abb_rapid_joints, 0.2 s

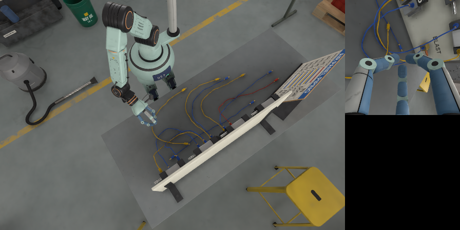R joints 51 24 129 -82 -53 90, 428 -243 1035, 80 21 -56, 49 -77 41, 14, tips 0 -15 146, 13 7 146, -13 8 146. Torso joints 313. Base. Camera 844 -285 2083, -35 13 -93, 54 84 -8
MoveAbsJ [51.4,24.2,129.0,-82.5,-52.8,90.1], vmax, fine, tool0;
g_MoveTo 14.1;
Set_thumb [0.0,-15.0,146.3];
Set_index [12.9,7.5,146.2];
Set_middle [-13.2,7.5,146.3];
Set_torso [313.3];
Set_base [0.0,0.0,0.0];

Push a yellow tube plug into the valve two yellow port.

MoveAbsJ [56.8,30.7,128.3,-86.3,-56.0,83.7], vmax, fine, tool0;
g_MoveTo 14.4;
Set_thumb [0.0,-15.1,146.3];
Set_index [13.4,7.2,146.0];
Set_middle [-13.6,7.2,146.1];
Set_base [0.1,0.0,0.0];
